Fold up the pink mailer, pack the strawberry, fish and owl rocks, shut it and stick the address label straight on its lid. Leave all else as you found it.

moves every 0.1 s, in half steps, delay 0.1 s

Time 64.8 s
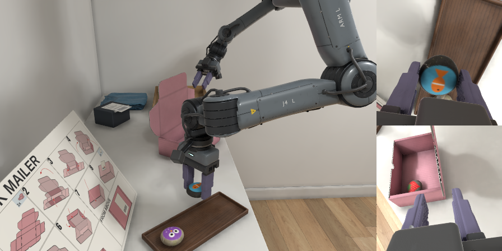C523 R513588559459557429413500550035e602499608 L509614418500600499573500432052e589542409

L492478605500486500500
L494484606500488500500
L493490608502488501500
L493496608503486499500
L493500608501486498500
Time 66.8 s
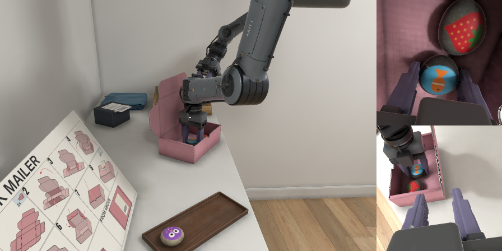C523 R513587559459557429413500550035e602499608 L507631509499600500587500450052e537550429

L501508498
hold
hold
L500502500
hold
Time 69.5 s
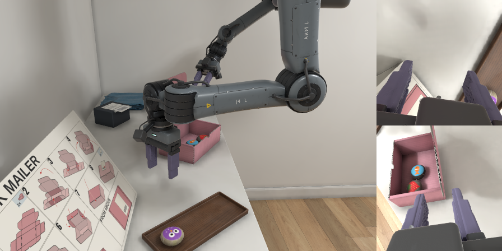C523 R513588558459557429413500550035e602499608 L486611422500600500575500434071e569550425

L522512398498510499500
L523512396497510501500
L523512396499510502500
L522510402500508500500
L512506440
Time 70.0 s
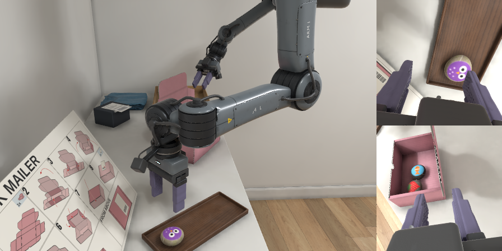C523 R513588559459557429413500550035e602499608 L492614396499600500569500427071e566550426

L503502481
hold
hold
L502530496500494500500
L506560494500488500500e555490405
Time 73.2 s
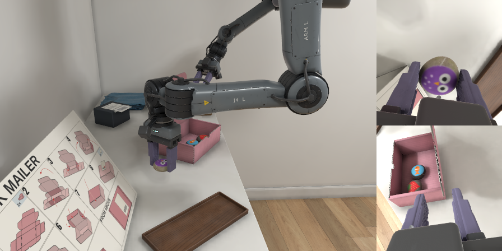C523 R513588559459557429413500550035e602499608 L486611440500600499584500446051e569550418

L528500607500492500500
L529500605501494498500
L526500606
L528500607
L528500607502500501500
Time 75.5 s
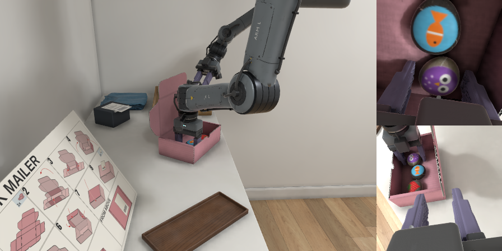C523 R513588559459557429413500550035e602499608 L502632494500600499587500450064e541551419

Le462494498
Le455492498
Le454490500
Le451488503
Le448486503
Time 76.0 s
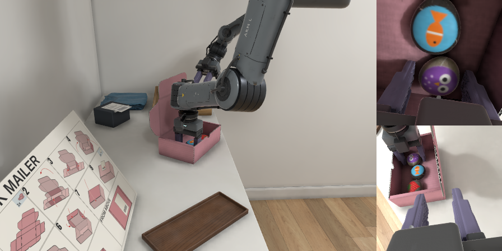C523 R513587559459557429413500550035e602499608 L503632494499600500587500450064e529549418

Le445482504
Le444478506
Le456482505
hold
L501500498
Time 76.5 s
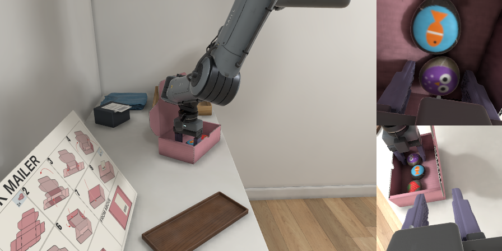C523 R513588559459557429413500550035e602499608 L502632494499600499587500450064e517544419

hold
hold
L501460503504500497500
L500418500507500495500
L490412492516498491500
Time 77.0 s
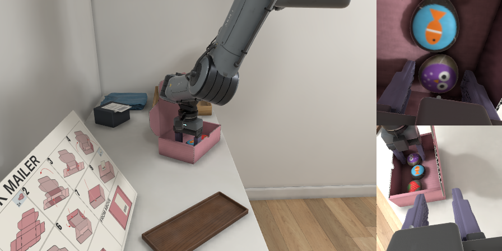C523 R513588559459557429413500550035e602499608 L503629494501600501587500450064e518545419

L484422484526494487471e493496450
L474436465528494486500e465478419
L464448453529496484500e451460398
L457456445530496482500e450446388
L453462444532494483500e458440390
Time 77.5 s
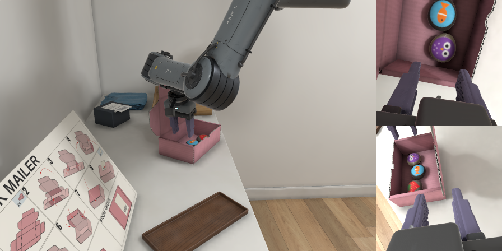C523 R513587559459557429413500550035e602499608 L496608486513596526589501454036e511538396

L449462447533494482500e478446408
L446462450533496482500
L442462457532496483500
L441460466532494483500
L436458488532494483500
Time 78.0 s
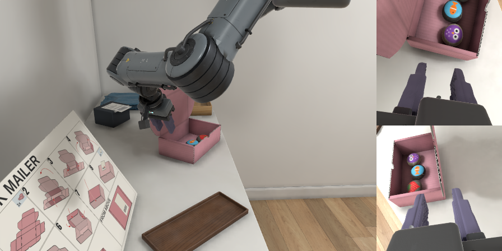C523 R513588559459557429413500550035e602499608 L482597473525581553591499458035e508527378

L436462513531494485500e470488513
L442468539531494485500e462492532
L452474549528496486500e466500545
L474486536516498491500
L492496511
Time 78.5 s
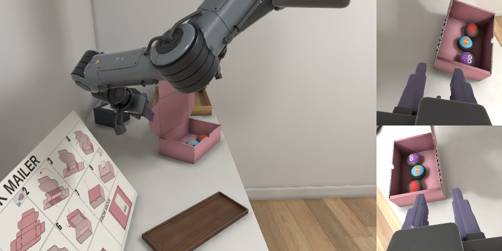C523 R513587559459557429413500550035e602499608 L466588479532559574592497462035e500526386

hold
hold
R486520476 L515520522502506501500
R471540452500498500500 L530538541502514501500
R466546442 L535542549501516503500
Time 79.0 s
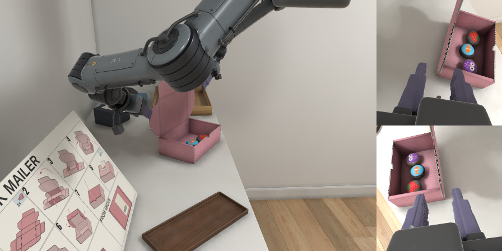C523 R511591555460557428413500549035e598503606 L469591483535557574591497459035e499527391

R469542449501502498472 L532538545501512503471
R485526465501516498500 L526526528502494501500
R501508487500532500500 L514508508500472500500
R512502495500538500500 L513502493499462502500
R510498494500538500500 L510500494499462502500
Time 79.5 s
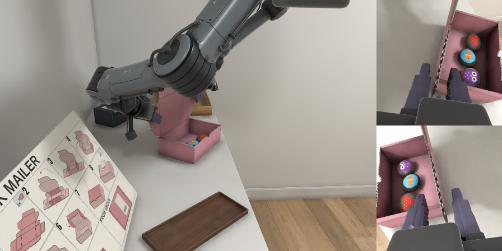C523 R506598546450558435421501562021e601510603 L475598490529558576594499465011e507533388

R506498494500538500500 L507500495500462500500
R504498493502540501500e537506495 L508500498500460500500
R506498494502540501500 L510500499500460500500
R505498491500538500497 L509500500500460500500
R502500492499538502504 L508500502500460500500
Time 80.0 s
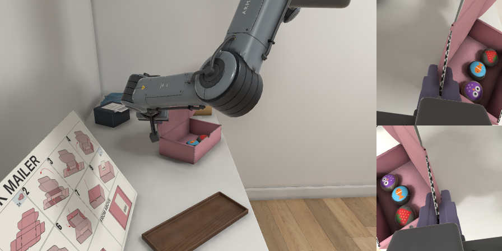C523 R508598544432558456446500584007e610511602 L477598490503558581600499497007e523536379

R503500490499538502500 L510500503502462501500
R503498490500538500500 L510500503502462501500
R500498491500540500500 L509500505500462500500
R499500490502540501500 L509500505500462500500
R499498490502538501500 L509500505502462501500
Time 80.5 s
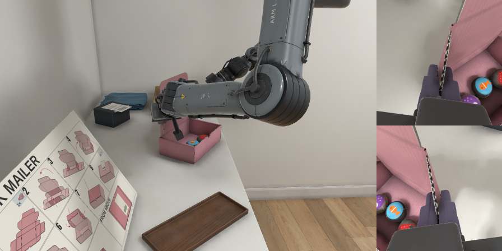C523 R509598541420558486484501599007e616522594 L480598490471559576593500536007e547541378

R500498488500536500500 L510500508502462501500
R499500490500532500539 L508500507500466500539
R496500498501506503500e494508494 L503500504500494500500
R498500504501476503500 L496500498502524501500
R494498511500464500500 L489498499502536501500
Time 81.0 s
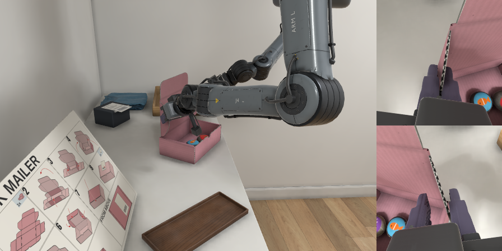C523 R509598540418558502503500600043e616526590 L482598491456558568584500554020e554543381

R498500508498460499500 L490498497501538498500
R500500509500460500500 L491500495501538498500
R500500509500460500500 L490500497500540500500
R498502508498460499500 L492502498500540500500
R499500511498462499500 L489500494500538500500
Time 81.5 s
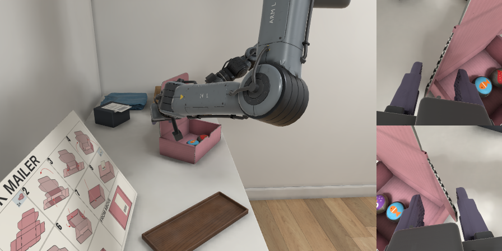C523 R509598542423558473467500594046e614515599 L479598490483558580598500521046e534539377

R514500519500462500500 L490502476500538500500
R532502529500460500500 L494502458499540497500
R538504539500460500500 L487502449499540497500
R527502547500462500500 L473500453500538500500
R490502547500462500500 L454500484500538500500
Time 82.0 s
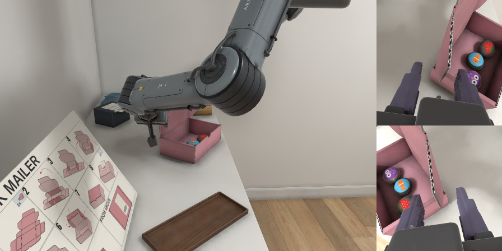C523 R515598550438558447435500576046e612506605 L476598481514558580599499484046e515531377

R456500538498462499500 L445502518501538498500
R448496512500462500500 L461498538500538500500
R463498484500464500500 L495498538500536500500
R492502464501476498500e450500495 L526500523500524500500
R510502460e488498500 L539498512
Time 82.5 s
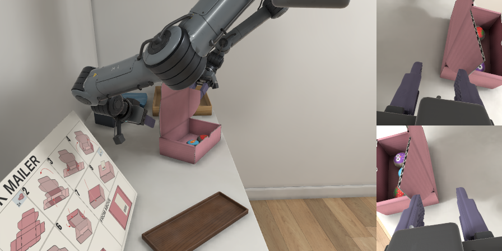C523 R506598553459557429413500550046e594507604 L468598486540557572588499452046e495527397

R517502457 L547502510
R508500456 L539502517
R493498459 L531500526
R487498461 L527500531
R484500464 L524500531
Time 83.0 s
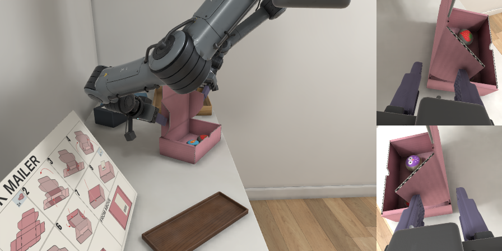C523 R508598542461558429413501548046e594509603 L479598491541557571587499451046e500530395

R480500471 L517500532
R482500479 L510500528
R486500488500500500460 L503500520500500500460
R486500497500500500460 L495500513500500500460
R485500503499502502460 L490500510500498500460
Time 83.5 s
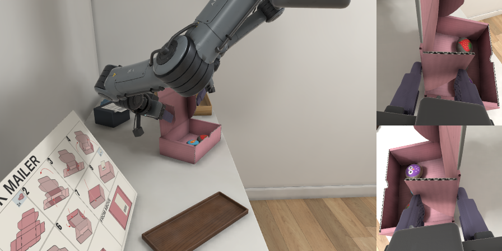C523 R504598536461558428412501548046e590511601 L482598497541557571587499450046e500532399

R484500507 L486500508
R487500507500500500500 L489500508
R491500504501500498461 L492500507
hold
L500500500500500500500
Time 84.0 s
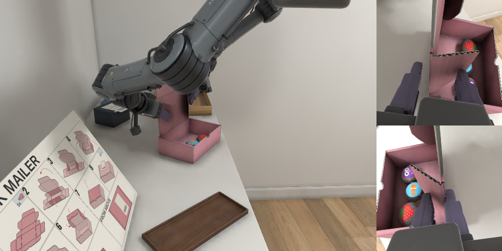C523 R501598538460558429413501549006e588511600 L479598499541557571587499451044e499531401

L500500500500500500464
hold
hold
hold
hold
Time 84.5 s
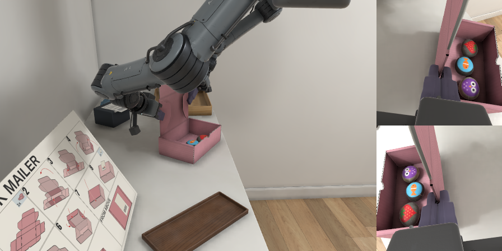C523 R501598538461558428412501548004e588511600 L479598499541557571587499451004e498531401

hold
R499502502500502500540 L501500503500498500540
R499502502500502500540 L501500503500498500540
R500502500500502500540 L501500503500498500540
R500502500500502500540 L502500501500498500540
R500500500500502500535 L502500501500498500540
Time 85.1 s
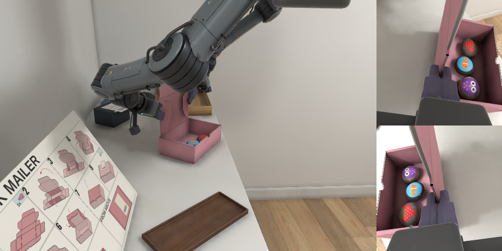C523 R501598538462558428412501548018e588511600 L479598499541557571587499450014e498531401

R498500499 L500502500
hold
hold
R510498499 L507498492
R527496497 L516496479
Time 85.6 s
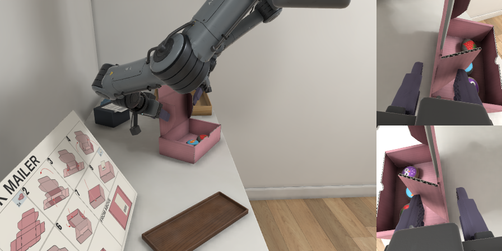C523 R501598538461558428413501548046e588511600 L479598499541558571587499451047e499531401

R540494510 L510494460
R540488540 L488490443
R538496546505500498500 L476464448499500506494
R540514522518500492500 L488430468494498515500
R545530497527500485540 L503410486488496521500
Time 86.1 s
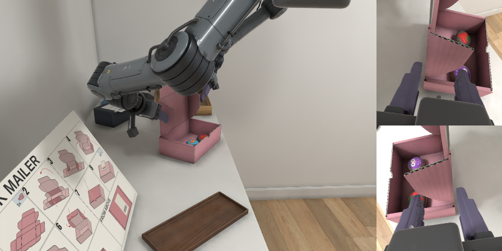C523 R511597545462561431413500549046e598507605 L478592488538560570587502451046e501527386

R543532492529500484540e502488505 L508402498487496523500
R535532490528500486540e490494501 L514404517489498524500
R525534479528500486539 L522414539489498524500
R515542469526500487500 L527430558487496523500e467490532
R500552466520500488500 L533446573487496523500e456492556
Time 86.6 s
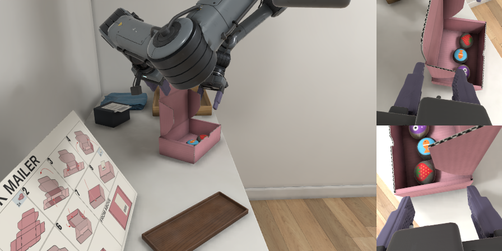C523 R521606540472582450413500549087e594507604 L482567492520575564587516454040e497522383

R496546475513500493500 L539466583489498524500e452494574
R498520487 L543490588489498524500e459500591
L544506590489496524500e464498603
L544512590488496526500e471496614
R500500500 L531510567489498519500e479492596
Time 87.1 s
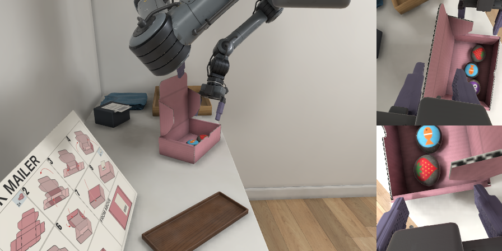C523 R521614536475587457413499549090e590511601 L493562516500584555583531454040e487521409

L515504531495498509500e491494545
Le498498508
L501500498
hold
R500504500 L495522504
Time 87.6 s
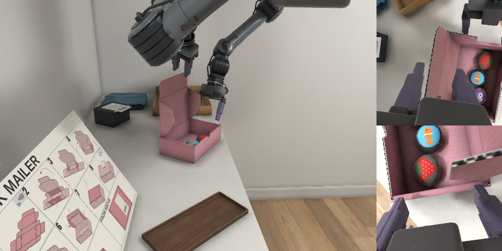C523 R521614536475586456413499549090e590511601 L496563522493585552582534454040e485520415

R498514499501498498500 L484558509
R498520499 L487564507503500504460
R498518499 L501534498506500510500
R501516498 L514512492511500517500
R500514500 L518510492515500527500
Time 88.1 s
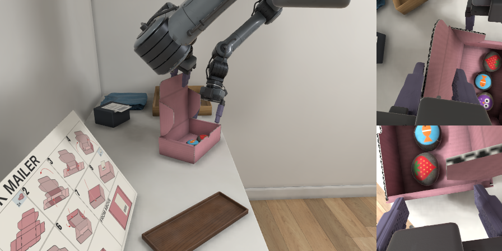C523 R520618536476587456412500548090e588513599 L495573523489583555580540455027e491525409

R501514503 L518510492518500530500
R502514501 L512506495519498528500
L506506497517500528500
L505506498517500528500
L505508498517500528500e511510497
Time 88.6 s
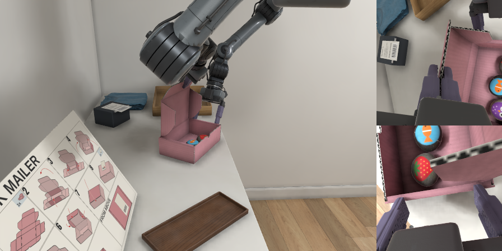C523 R520618536475586455412499548090e589513599 L498575521469569566566565463006e494526397

L504508500517500528500e525526505
L504510500518500530500
L505512498520498534500
L505514498520498534500
L503514499520500534500
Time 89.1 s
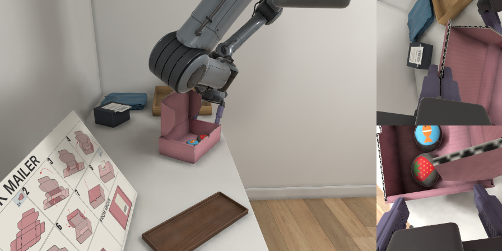C523 R520618536475586455412499548090e589513599 L500577520454549574547584474006e499531399

L503512499519500536500
L503512499517498535500
L503514499518498533500
L502508501511500517540
L499498502494500490500e487492499
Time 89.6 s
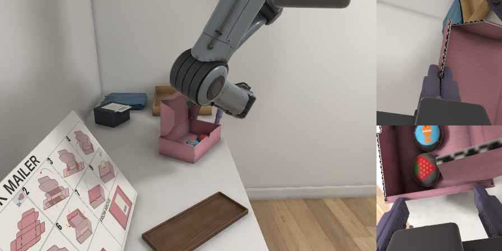C523 R520618536475586455412499548090e589513599 L501580519443518580517598491006e509539404

L496490503485500473500
L495490504482500467500
L496490503483500465500
L496488503482500467500
L495488504482502467500
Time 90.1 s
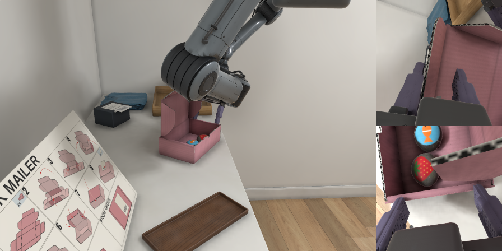C523 R520618536475586455412499548090e589514599 L500578520450541576540589478046e501533400

L494490503482502467500
L501484498483500468500
L514472492484500471500
L523464487485502473500
L519464490487502477500e500498496
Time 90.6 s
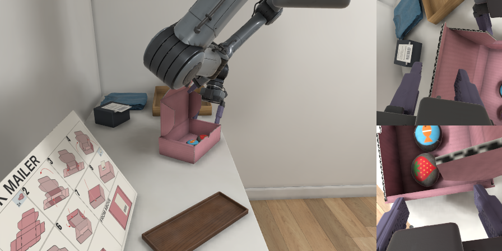C523 R520618536475586455412499548090e589513599 L501573520466565567564569465046e496527396

R502514501 L510470494488500480500
L505470498490500481500e509518530
L500472500490500481500e495510550
L479474509488500480500e465486572
L459474521486502476500e440460584
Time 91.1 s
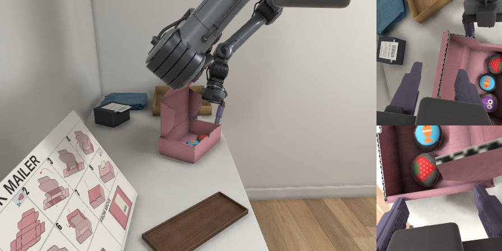C523 R520618536475586455412499548090e589513599 L503564519479577561575553459046e493527405

L447484526483500472500e443452578
L441508532482500467500e449446568
L450520529484500471500e463456550
L473510515
hold
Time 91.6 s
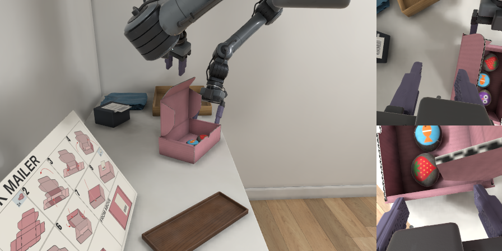C523 R520618536475586455412499548090e589513599 L489563526498587549584528454046e482517420

hold
hold
L517524489497500496500
L536546481497500494500
L537544479495500493500
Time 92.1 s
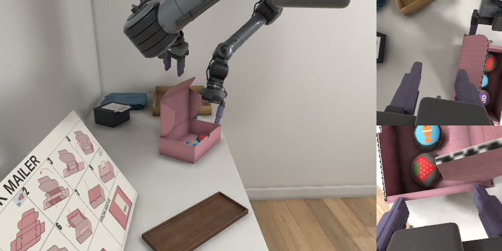C523 R520618536475586455412499548090e589513599 L490565526500587549585526454046e483518420

L525534484495500493500
L517532489496500491500
L516536491496502491500
L510538494
L508540493
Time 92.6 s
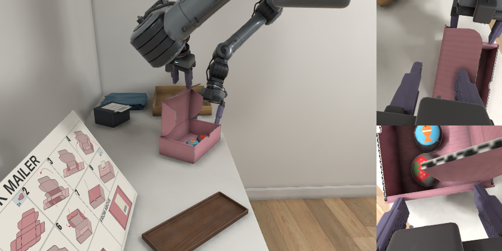C523 R520618536475586455412499548090e589513599 L498576522507589545586517452046e487523417

L521540486
L538542477
L544548474
L540554476
L537556479501498503500
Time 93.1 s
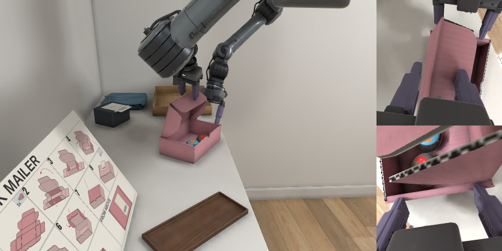C523 R520618536475586455412499548090e589513599 L506587517508589545586517452046e493528411

L530556482502498505500
L528554483506500510500
L524554486507500516500
R502514501 L521550486509500516500
L516544488509500516500
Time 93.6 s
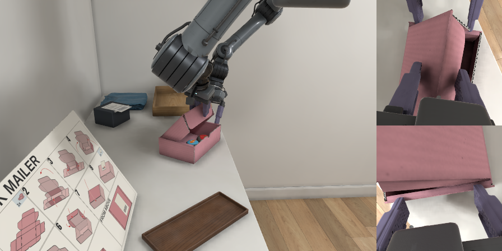C523 R520618536475586455412499548090e589513599 L514601513500587549584526453048e501533402

L513540489507500516500
L510534490507498513500e509502487
L509526491
L507520492500500500516
L507520492492500489500
